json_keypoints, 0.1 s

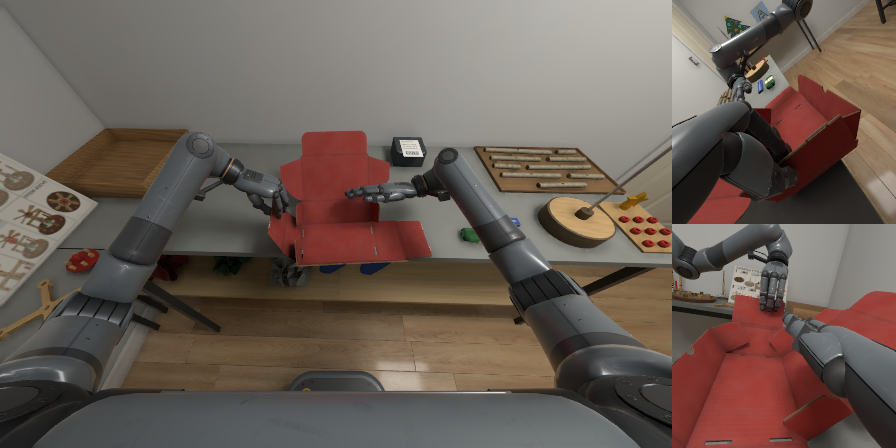R 556 -116 863, -37 47 -80, 34 87 35, 28, tips 59 103 74, 33 142 97, 6 153 102, -22 144 97. L 527 161 911, -1 -16 -99, 2 99 -16, 0, tips 17 -36 123, 24 -51 125, 6 -51 124, -13 -49 120. Base. Head 0 52. Camera 126 0 1369, 62 0 -78, 0 -100 0
{"right": {"points": [600.3, -171.8, 959.6, 547.7, -136.6, 854.8, 564.1, -94.7, 871.7], "thumb": [58.6, 102.9, 74.3], "index": [33.3, 142.3, 96.7], "middle": [5.6, 152.6, 101.6], "ring": [-21.9, 144.4, 97.1]}, "left": {"points": [528.6, 180.7, 1029.6, 527.5, 170.8, 909.6, 527.1, 151.1, 912.8], "thumb": [16.8, -36.1, 123.2], "index": [23.8, -51.2, 124.6], "middle": [5.6, -50.9, 123.8], "ring": [-12.8, -49.0, 120.5]}, "base": [0.0, 0.0, 0.000], "head": [0.000, 0.899]}

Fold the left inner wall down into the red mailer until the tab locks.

{"right": {"points": [604.0, -171.7, 958.2, 548.9, -131.3, 856.7, 566.8, -90.8, 874.4], "thumb": [58.4, 103.0, 74.3], "index": [33.2, 142.4, 96.6], "middle": [5.6, 152.4, 101.0], "ring": [-22.1, 144.3, 97.2]}, "left": {"points": [534.6, 188.6, 1030.4, 533.0, 178.9, 910.4, 531.7, 159.2, 913.7], "thumb": [18.6, -51.6, 117.8], "index": [22.8, -41.9, 120.7], "middle": [5.6, -48.3, 122.6], "ring": [-12.9, -47.0, 119.6]}, "head": [-0.001, 0.897]}
